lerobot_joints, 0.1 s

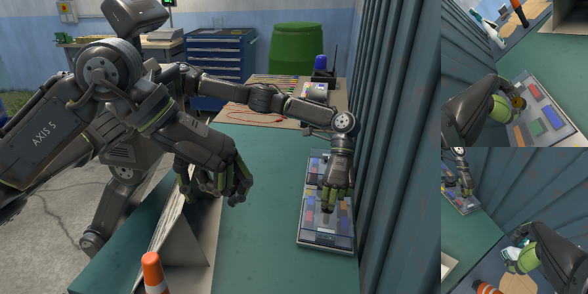R joints 131 83 -91 101 100 -91 6, 404 -420 382, 0 0 -100, 97 26 0, 46, tips 15 16 124, 24 77 126, 6 77 125, -10 40 66, -21 39 59. L joints 79 4 -75 36 107 -73 -69, 595 -19 95, 0 -1 -100, 7 100 -1, 20, tips 15 -29 124, 24 -64 125, 6 -63 125, -10 -43 56, -22 -42 50. Torso joints 465. Base. Camera 543 -759 660, -30 83 -48, 95 31 -5
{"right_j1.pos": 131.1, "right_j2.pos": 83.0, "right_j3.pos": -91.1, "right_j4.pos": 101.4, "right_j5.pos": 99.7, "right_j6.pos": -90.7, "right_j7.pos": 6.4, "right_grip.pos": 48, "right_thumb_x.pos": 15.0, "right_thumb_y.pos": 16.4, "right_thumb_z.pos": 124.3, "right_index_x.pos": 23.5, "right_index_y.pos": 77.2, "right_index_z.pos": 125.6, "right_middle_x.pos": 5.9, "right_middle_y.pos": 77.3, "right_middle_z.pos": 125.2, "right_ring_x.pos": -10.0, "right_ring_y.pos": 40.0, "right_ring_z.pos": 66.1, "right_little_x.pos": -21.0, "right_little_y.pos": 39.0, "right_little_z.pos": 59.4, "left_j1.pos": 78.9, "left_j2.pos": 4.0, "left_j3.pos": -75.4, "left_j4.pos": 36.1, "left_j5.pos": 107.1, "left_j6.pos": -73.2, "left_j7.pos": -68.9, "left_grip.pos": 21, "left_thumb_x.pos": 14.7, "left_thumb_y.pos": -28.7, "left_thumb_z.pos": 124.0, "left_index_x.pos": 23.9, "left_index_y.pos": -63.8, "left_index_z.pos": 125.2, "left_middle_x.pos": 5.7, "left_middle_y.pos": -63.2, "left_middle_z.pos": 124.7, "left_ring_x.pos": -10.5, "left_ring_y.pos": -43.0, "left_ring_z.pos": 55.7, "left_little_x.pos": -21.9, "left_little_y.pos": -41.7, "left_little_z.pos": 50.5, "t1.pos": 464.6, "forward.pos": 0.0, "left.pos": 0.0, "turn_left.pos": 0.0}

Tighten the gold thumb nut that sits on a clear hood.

{"right_j1.pos": 131.1, "right_j2.pos": 83.0, "right_j3.pos": -91.0, "right_j4.pos": 101.5, "right_j5.pos": 99.7, "right_j6.pos": -90.8, "right_j7.pos": 6.6, "right_grip.pos": 48, "right_thumb_x.pos": 15.1, "right_thumb_y.pos": 15.6, "right_thumb_z.pos": 124.3, "right_index_x.pos": 23.6, "right_index_y.pos": 77.3, "right_index_z.pos": 125.6, "right_middle_x.pos": 5.9, "right_middle_y.pos": 77.2, "right_middle_z.pos": 125.1, "right_ring_x.pos": -10.1, "right_ring_y.pos": 40.3, "right_ring_z.pos": 65.8, "right_little_x.pos": -20.7, "right_little_y.pos": 39.0, "right_little_z.pos": 59.6, "left_j1.pos": 79.2, "left_j2.pos": 3.1, "left_j3.pos": -75.2, "left_j4.pos": 34.3, "left_j5.pos": 107.3, "left_j6.pos": -74.5, "left_j7.pos": -71.6, "left_grip.pos": 5, "left_thumb_x.pos": 15.8, "left_thumb_y.pos": -40.8, "left_thumb_z.pos": 121.0, "left_index_x.pos": 22.9, "left_index_y.pos": -56.4, "left_index_z.pos": 123.3, "left_middle_x.pos": 5.7, "left_middle_y.pos": -57.8, "left_middle_z.pos": 122.7, "left_ring_x.pos": -10.7, "left_ring_y.pos": -42.6, "left_ring_z.pos": 55.9, "left_little_x.pos": -21.4, "left_little_y.pos": -41.4, "left_little_z.pos": 50.7, "t1.pos": 464.6, "forward.pos": 0.1, "left.pos": 0.1, "turn_left.pos": 0.0}
